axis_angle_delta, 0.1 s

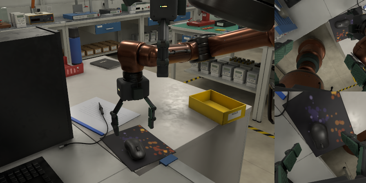R 605 -179 854, 0 0 -100, -90 -43 0, 113. L 510 -28 1124, 0 0 -100, 0 -100 0, 138. Camera 510 641 1337, 9 -92 -39, -100 -9 -2

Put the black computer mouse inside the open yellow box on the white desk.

right position: 0.2 0.1 -3.4; rotation: -0.07 0.23 -0.97 0.5
left position: 0.0 0.0 0.0
